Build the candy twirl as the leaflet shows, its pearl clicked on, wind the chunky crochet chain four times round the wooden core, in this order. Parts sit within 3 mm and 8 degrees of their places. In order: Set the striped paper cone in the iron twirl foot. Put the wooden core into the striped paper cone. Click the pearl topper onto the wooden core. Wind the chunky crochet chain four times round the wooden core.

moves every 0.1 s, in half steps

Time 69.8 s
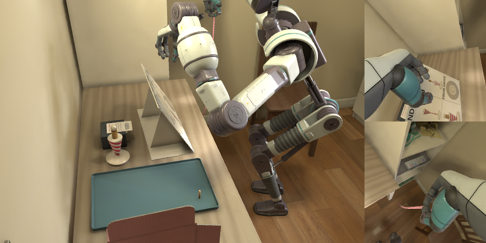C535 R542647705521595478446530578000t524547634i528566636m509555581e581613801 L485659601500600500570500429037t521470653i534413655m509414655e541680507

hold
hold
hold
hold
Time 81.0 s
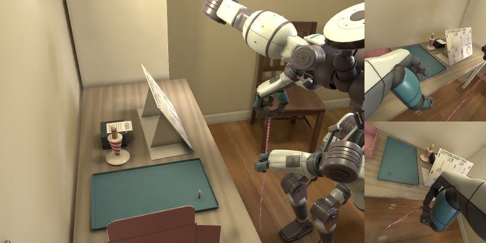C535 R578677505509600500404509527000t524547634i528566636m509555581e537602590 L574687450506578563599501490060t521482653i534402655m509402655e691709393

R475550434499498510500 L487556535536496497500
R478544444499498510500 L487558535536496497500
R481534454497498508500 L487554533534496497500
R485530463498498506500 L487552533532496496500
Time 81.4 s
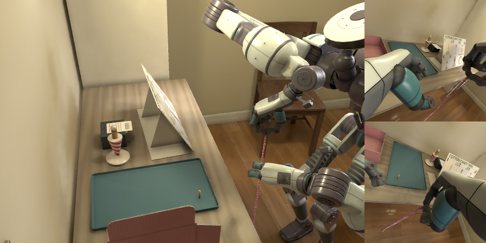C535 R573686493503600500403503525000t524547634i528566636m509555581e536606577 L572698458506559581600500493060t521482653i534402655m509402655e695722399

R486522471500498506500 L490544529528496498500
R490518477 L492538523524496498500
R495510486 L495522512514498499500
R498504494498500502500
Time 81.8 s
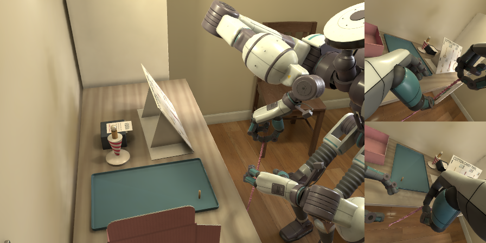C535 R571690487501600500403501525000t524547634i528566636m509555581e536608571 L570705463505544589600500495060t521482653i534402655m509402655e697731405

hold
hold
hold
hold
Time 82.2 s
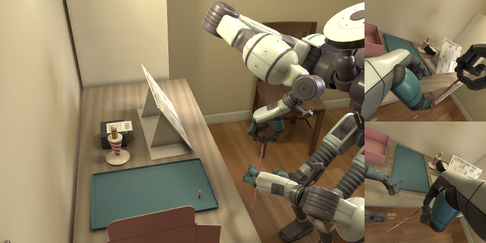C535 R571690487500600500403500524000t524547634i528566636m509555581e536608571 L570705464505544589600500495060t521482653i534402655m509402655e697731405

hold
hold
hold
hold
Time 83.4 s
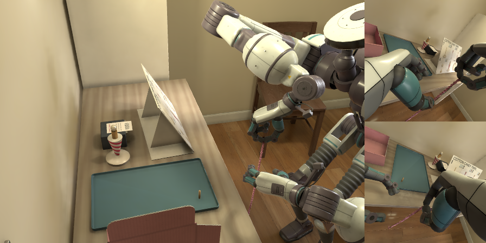C535 R571690487500600500403500525000t524547634i528566636m509555581e536608571 L570705463505544589600500495060t521482653i534402655m509402655e697731405

hold
hold
L500512522t501496500i500502500m500502500
L503526546t501493500i500505500m500505500
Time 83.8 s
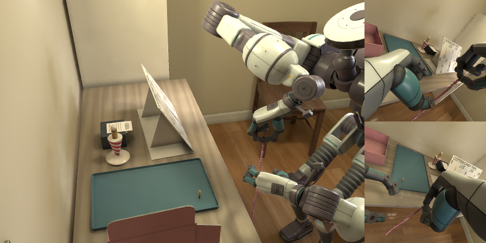C535 R571690487500600500403500524000t524547634i528566636m509555581e536608571 L570706465505544589600500495059t521481653i534402655m509402655e697731405

L503538568m500505500
L502540574t500496500i500505500m500505500
L502540574t500497500i500505500m500505500
L503536566t500497500i500505500m500505500
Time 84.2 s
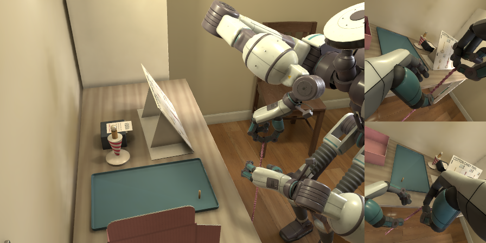C535 R571690487500600500403500525000t524547634i528566636m509555581e536608571 L571714479505544589600500495046t522475653i534408655m509409655e698736409

L504532556498500500500i500501500m500501500
L502528548t499500500i500501500m500501500
L501522540t499500500m500501500
L500516532t500496499i499503499m500503499
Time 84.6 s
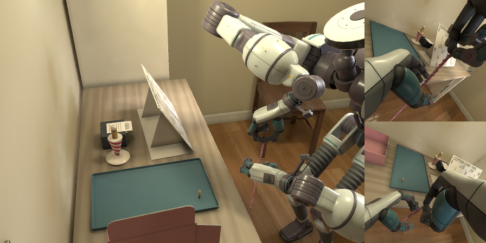C535 R571690487500600500403500525000t524547634i528566636m509555581e536608571 L571720490505545589600500495042t521473653i534411655m509411655e697740413

L501510518t500499500i500501500m500501500
hold
hold
Lt500499500i500501500m500501500
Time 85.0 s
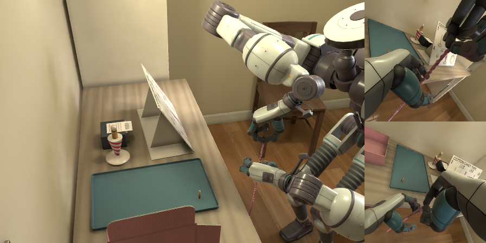C535 R571690487500600500403500525000t524547634i528566636m509555581e536608571 L571721492505545589600500495040t521472653i534412655m509412654e697741413

Lt500495500i500504500m500505500
Li500505500
Lt500496500i500505500m500505500
Lt500496500i500505500m500505500
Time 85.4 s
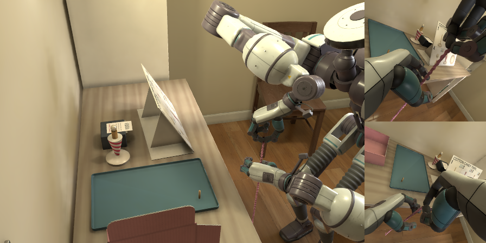C535 R571690487500600500403500525000t524547634i528566636m509555581e536608571 L571721492505545589600500495030t521468653i534417655m509417654e697741413

Lt500496500i500505500m500505500
Lt500496500i500505500m500505500
Lt500496500i500505500m500505500
Lt500496500i500505500m500505500
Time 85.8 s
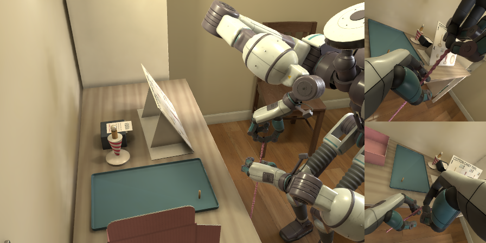C535 R571690487500600500403500525000t524547634i528566636m509555581e536608571 L571721492505545589600500495019t522463653i534423655m509423655e697741413

Lt500496500i500505500m500505500
Lt500496500i500505500m500505500
Lt500495500i500505500m500505500
Lt500495500i500505500m500505500
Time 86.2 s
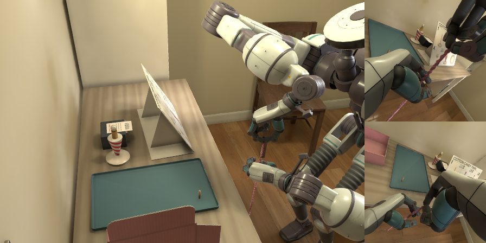C535 R571690487500600500403500525000t524547634i528566636m509555581e536608571 L571721492505545589600500495008t522458653i534429655m509430655e697741413

Lt499495500i500505500m500505500
Lt499495500i500505500m500504500
Lt500495500m500503500
Lt500495500
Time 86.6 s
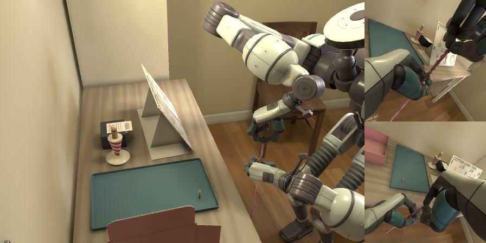C535 R571690487500600500403500525000t524547634i528566636m509555581e536608571 L571721492505545589600500495000t521452653i534435655m509435655e697741413

Lt500497499i499503499m500502499
Lt500494498i499503499m500503498
Lt501491496i499506498m500506497
Lt501491497
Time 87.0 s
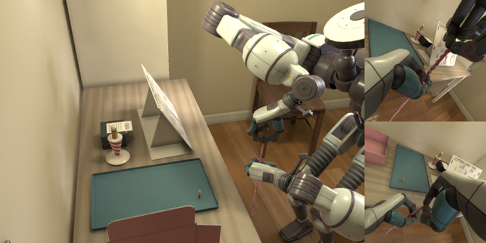C535 R571690487500600500403500525000t524547634i528566636m509555581e536608571 L571721492505545589600500495000t521449653i534437654m509436654e697741413

hold
hold
hold
Li498503499m499503499
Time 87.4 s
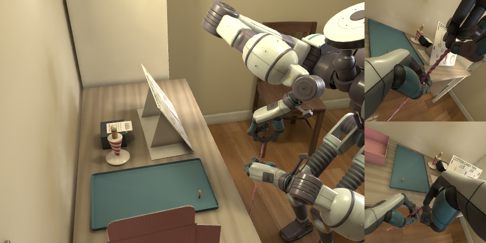C535 R571690487500600500403500525000t524547634i528566636m509555581e536608571 L571721492505545589600500495000t521449653i534438654m510437654e697741413

L498500502t500498500i499500500m499500500
hold
L500500500
Lt501496499i500503499m500503499
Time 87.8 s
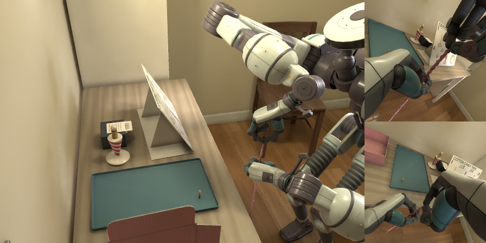C535 R571690487500600500403500525000t524547634i528566636m509555581e536608571 L571721492505545589600500495000t521449653i533436655m509436654e697741413

Lt501493497i499505498m500505498
Lt501491497i499506498m500505498
hold
hold
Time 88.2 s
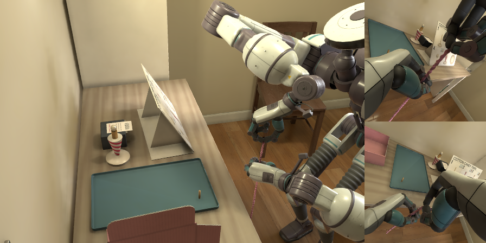C535 R571690487500600500403500525000t524547634i528566636m509555581e536608571 L571721492505545589600500495000t522449653i534438654m509437654e697741413

hold
hold
Lm499505498
hold
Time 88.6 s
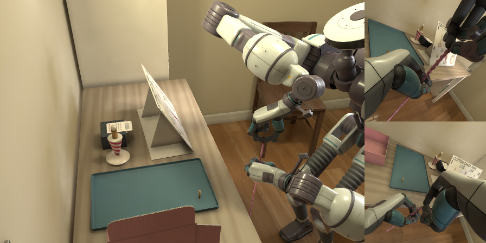C535 R571690487500600500403500525000t524547634i528566636m509555581e536608571 L571721492505545589600500495000t522449653i534438654m509438654e697741413

hold
hold
Lt500497499i499500499m500500499
Lt500499500i499499500m500499500
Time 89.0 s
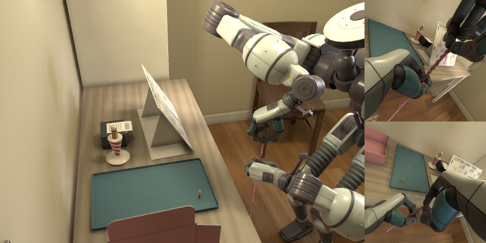C535 R571690487500600500403500525000t524547634i528566636m509555581e536608571 L571721492505545589600500495000t521449653i534437654m509438654e697741413

hold
Lt500498499
Lt500497499i500503499m500503499
Lt501494498i499505499m500504499
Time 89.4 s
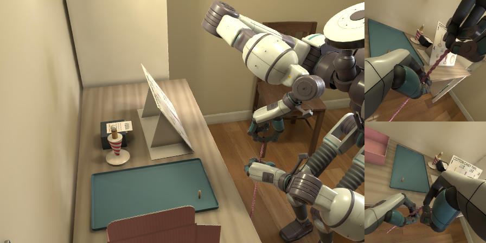C535 R571690487500600500403500525000t524547634i528566636m509555581e536608571 L571721492505545589600500495000t521449653i533436655m509437654e697741413

Lt501491497i499506498m499506498
Lm499505498
hold
hold
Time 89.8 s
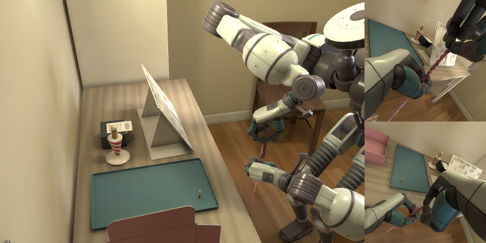C535 R571690487500600500403500525000t524547634i528566636m509555581e536608571 L571721492505545589600500495000t521449653i534438654m509438654e697741413

hold
Lt500497499i499500500m500500499
Lt500499500i500499500m500499500
hold
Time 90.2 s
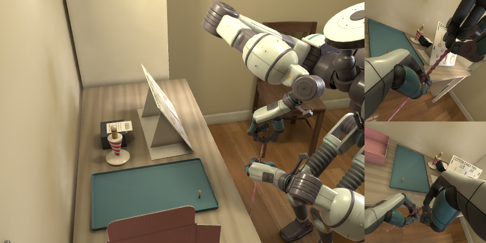C535 R571690487500600500403500525000t524547634i528566636m509555581e536608571 L571721492505545589600500495000t521449653i533436655m509437654e697741413

Lt500498499i500501499m500500499
Lt500498499m500500499
Lt500498499
Lt500497500m500501500
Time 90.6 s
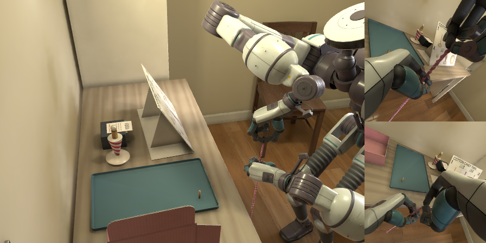C535 R571690487500600500403500525000t524547634i528566636m509555581e536608571 L571721492505545589600500495000t521449653i534436654m509436654e697741413

Lt500496499i499504499m500504499
Lt501493498i499505499m500505499
Lt501492497i499506499m500506498
hold
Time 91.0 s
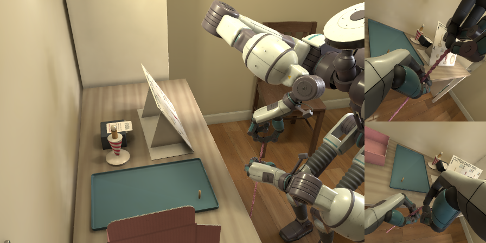C535 R571690487500600500403500525000t524547634i528566636m509555581e536608571 L571721492505545589600500495000t522449653i534437655m509438655e697741413

hold
Lt501491497
hold
hold
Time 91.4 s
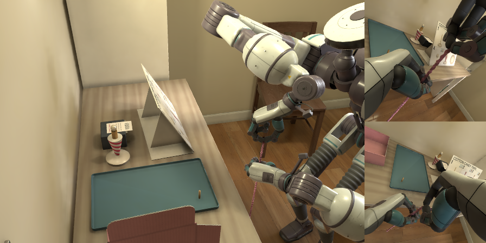C535 R571690487500600500403500525000t524547634i528566636m509555581e536608571 L571721492505545589600500495000t522449653i534438655m509438654e697741413

Lt500498500i499499500m499499500
Lt500499500i499498500m500498500
Lt500500499i500498500m500498500
Lt500495499i500504499m500504499
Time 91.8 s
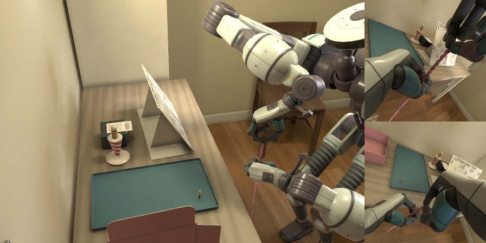C535 R571690487500600500403500525000t524547634i528566636m509555581e536608571 L571721492505545589600500495000t522449653i533436655m509436655e697741413

Lt501492497i499506498m499506498
R484500503500494500500 L486500503500496500500t501491497i498506498m499506498
R459502507500488500500 L464498503498492500500t501491497i498505498
R431504511500480498500e483514567 L439498507496486498500
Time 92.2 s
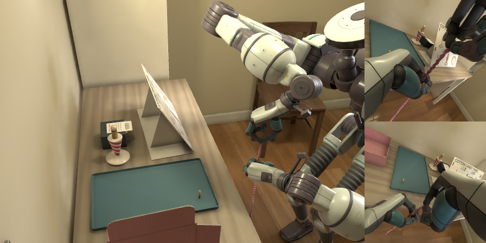C535 R567690488500600500402500520000t524547634i528566636m509555581e535609575 L568721493502545589600500497000t521449653i533438655m509438654e695742414

R409504513500476498500e479518587 L423498510494482498500
R399502514498472500500e479526599 L413498512494478498500
R396502516498470500500e482530601 L411496511492478497500t501491497
R396504516498468500500e487534599 L409496511492478497500
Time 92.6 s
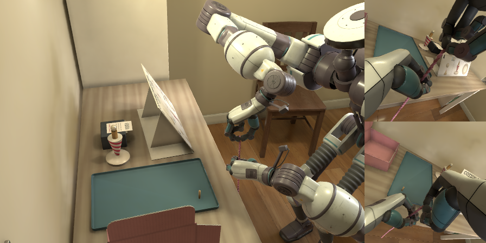C535 R547691491501600501400501501000t524547634i528566636m509555581e531614594 L550720495492549587599498511000t521449653i533438655m509438655e680743416

R395504516498468500500e491534596 L409496509492476497500
R393504514498468500500 L407498511494476498500
R393502514498468500500 L407496511494476498500
R393504516498468500500e498538576 L409498513492476497500
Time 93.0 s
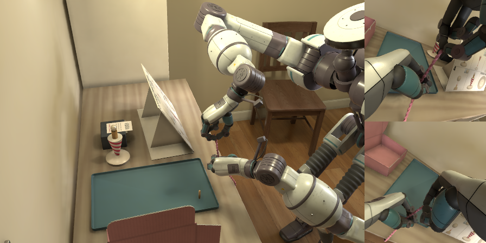C535 R526692494501600501402502479000t524547634i528566636m509555581e529622611 L531720497480553582596496526000t521449653i533438655m509438655e663745422

R393504516498468500500e503530568 L409496511492476497500
R395504514498468500500 L409498511492476497500
R395504514498470500500 L407498511492476497500
R393502514496470502500 L407496513492476499500
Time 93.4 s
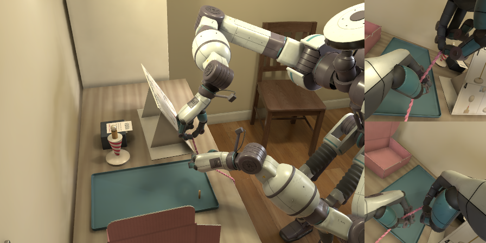C535 R504692497502600502410503457000t524547634i528566636m509555581e529628623 L511719499468557575591496542000t521449653i533438655m509438655e646745430

R393502514496468500500e501528534 L407496513492476499500e422488546
R393504514498468500500e500524524 L407498513492476497500
R393502514498468500500e497524512 L407496511492476497500
R393504514498468500500e494528506 L407500511494476498500e425464533
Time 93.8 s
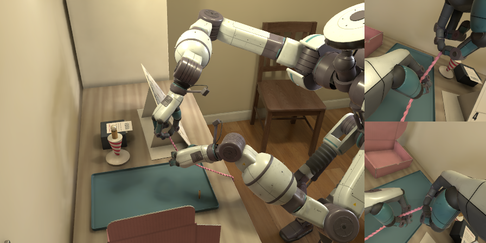C535 R482693501502600502422503438000t524547634i528566636m509555581e529634628 L491719501458561567583496555000t521449653i533438655m509438655e630742440

R393504514498470500500e492528495 L407498511492476497500e426454525
R393504512498470500500e489530485 L411496511492478497500e427460535
R395504512498468500500e486532475 L415498512494478498500e432470551
R393510512498472502500e485532465 L421498510494480500500e440472552
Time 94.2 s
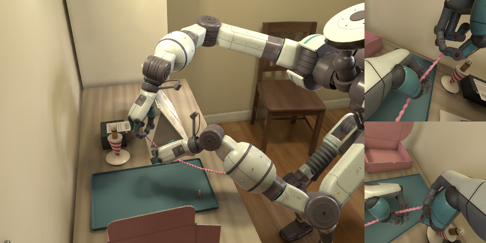C535 R459694504502600503438503422000t524547634i528566636m509555581e526640624 L472718503450565557574497568000t521449653i533438655m509438655e615734447

R395518510498480502500e483534455 L429498509494482500500e446472548
R397528504498488502500e484534447 L439500507494484498500
R400534503e483532435 L449500506496486500500
R401538505e485534431 L460502505496488500500
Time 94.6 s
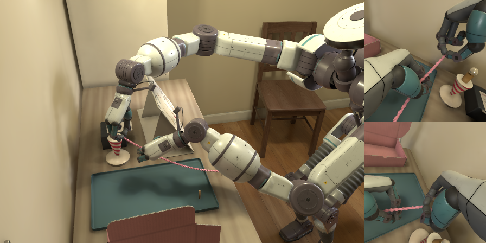C535 R438699506502600502446502416000t524547634i528566636m509555581e523647612 L459718505445567549566499575000t521449653i533438655m509438655e605728456

R403538511e487538427 L470500504496490500500
R404536523500500502500e492536425 L478500502
R407532535e494530419 L486500503
R416520556 L494500500500498500500
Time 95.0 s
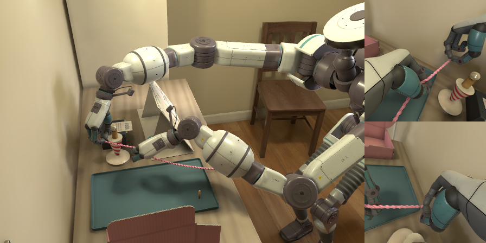C535 R418706511502600501446502416000t524547634i528566636m509555581e521654596 L454718505443568546563500578000t521449653i533438655m509438655e601725460

R428508575
R456500585
R486500579
R502498558
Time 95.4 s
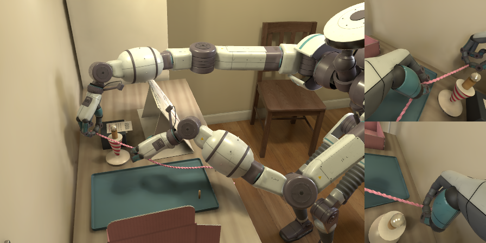C535 R408707526501600502446502416000t524547634i528566636m509555581e521657594 L454718505443568546562500578000t521449653i533438655m509438655e601725460

hold
hold
R500500494
hold
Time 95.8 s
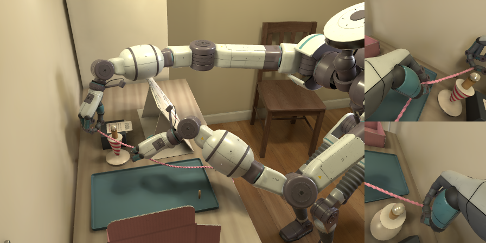C535 R409707529501600502446502416000t524547634i528566636m509555581e521657598 L454718505443568545562500578000t521449653i533438655m509438655e601725460

hold
hold
R500498502 L500498502
L500500502
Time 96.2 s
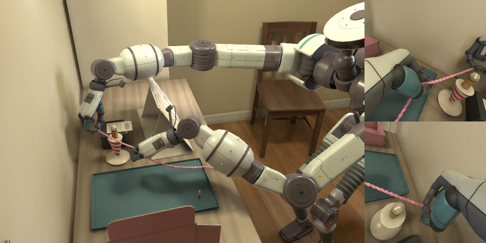C535 R408707530501600502446502416000t524547634i528566636m509555581e521657599 L454718505443568545562500578000t521449653i533438655m509438655e601725460

hold
hold
hold
hold
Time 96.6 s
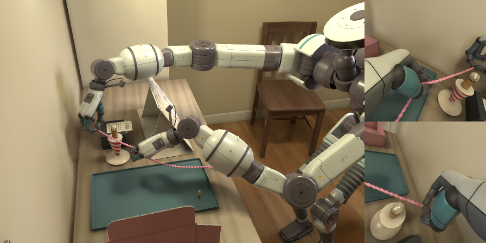C535 R408707530501600502446502416000t524547634i528566636m509555581e521657599 L454718506443568545562500578000t521449653i533438655m509438655e601725460

hold
hold
hold
hold
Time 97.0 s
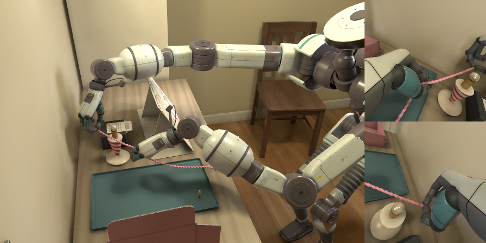C535 R408707530501600502446502416000t524547634i528566636m509555581e521657599 L454718506443568545562500578000t521449653i533438655m509438655e601725460

hold
hold
hold
hold
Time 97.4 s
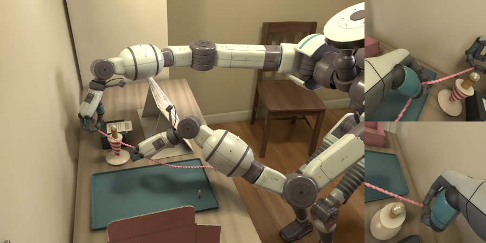C535 R408707530501600502446502416000t524547634i528566636m509555581e521657599 L454718506443568545562500578000t521449653i533438655m509438655e601725460

hold
hold
hold
hold
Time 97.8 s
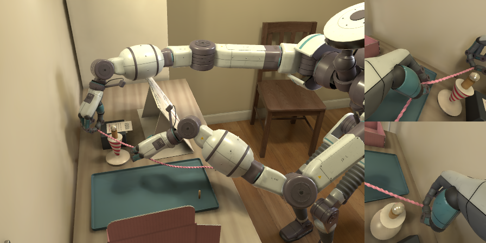C535 R408707530501600502446502416000t524547634i528566636m509555581e521657599 L454718506443568545562500578000t521449653i533438655m509438655e601725460

hold
R503500534 L500498500
R511500567e504492579
R529498592
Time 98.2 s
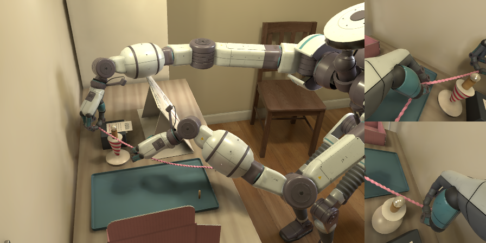C535 R409707536501600502446503416000t524547634i528566636m509555581e521656606 L454718505443568546562500578000t521449653i533438655m509438655e601725460

R556498588 L500498504
R581498568
R601498540e542490635
R608498506e536486603 L500500498
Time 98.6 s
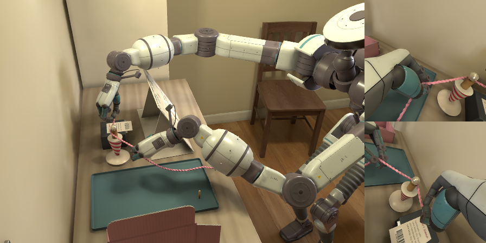C535 R424707550500600502446502416000t524547634i528566636m509555581e528655636 L454717506443568545562500578000t521449653i533438655m509438655e601725460

R606498478e533488575
R592500449e515494535 L500498498
R576500425e502492502 L498496498
R549504407e485492465
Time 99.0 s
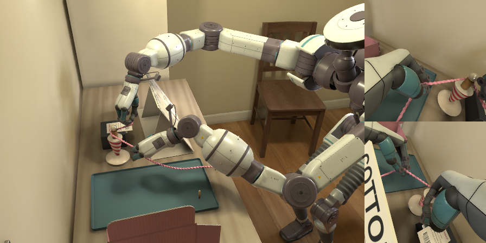C535 R444707541501600502446502416000t524547634i528566636m509555581e532653645 L454717505443569545562500578000t521449653i533438655m509438655e600725460

R522498393e476488440 L498492500
R492504395e468494415 L502500500
R461502401e466496397 L500496500
R434500415
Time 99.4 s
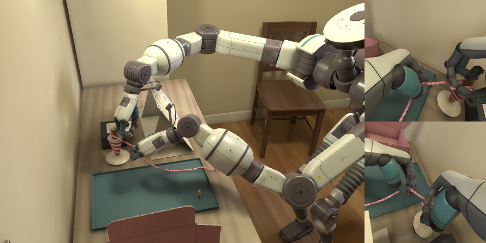C535 R443707520501600502446502416000t524547634i528566636m509555581e526651629 L453716505443568545562500578000t521449653i533438655m509438655e600725460

R415500433 L500496500
R398500464 L500498500
R390502494
R394502526e491512401
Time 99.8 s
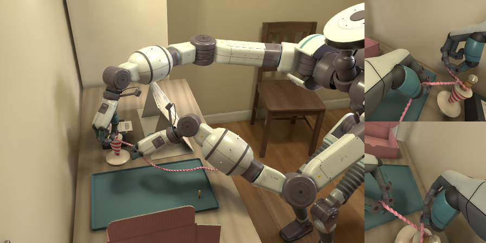C535 R423707511502600502446503416000t524547634i528566636m509555581e521655604 L453715505443568545562500578000t521449653i533438655m509438655e600724460

R406500549
R424498575
R445502594
R472500608
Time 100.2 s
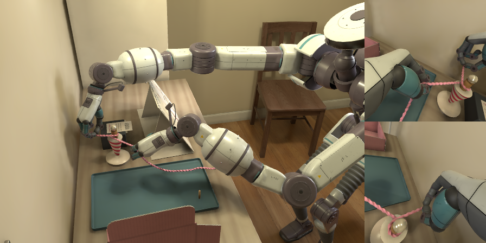C535 R408707525502600502446502416000t524547634i528566636m509555581e521657591 L453715505443568545562500578000t521449653i533438654m509438655e600724460

R502498612
R532498605e511492651
R557498591
R581498566
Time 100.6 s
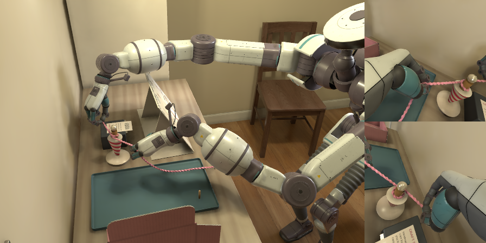C535 R413707546501600502446502416000t524547634i528566636m509555581e523656619 L453715506443568545562500578000t521449653i533438654m509438655e600724460

R599498543
R607500512e538490611
R609500486e536486585
R598498453e519490544
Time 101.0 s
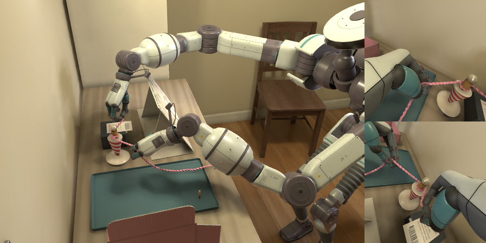C535 R434707550500600502446502416000t524547634i528566636m509555581e531655644 L453715506443568545562500578000t521449653i533438654m509438655e600724460

R584500428e505492510
R557502406e488494473
R530498394500500498500e476492444
R498502394e468494417
